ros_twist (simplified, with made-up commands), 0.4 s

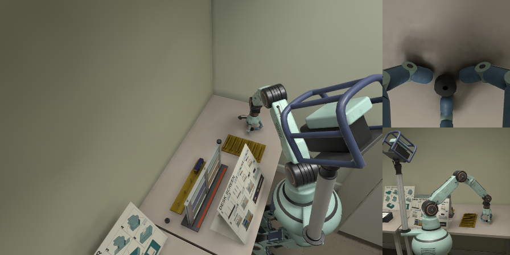R 215 -495 0, 0 0 -100, -35 -94 0, 38, tips 0 -27 132, 24 13 132, -23 14 132. Base. Camera 213 721 1266, 24 -65 -72, -96 -27 -8

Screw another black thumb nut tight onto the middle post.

twist: {linear: {x: 0.000, y: 0.001, z: -0.004}, angular: {x: 0.00, y: 0.00, z: 0.00}}
gripper: {position: 0.030}
thumb: {thumb_x: 0.000, thumb_y: 0.013, thumb_z: 0.002}
index: {index_x: -0.010, index_y: -0.003, index_z: 0.002}
middle: {middle_x: 0.008, middle_y: -0.008, middle_z: 0.001}
cmd_vel: {linear: {x: 0.000, y: 0.000}, angular: {z: 0.000}}
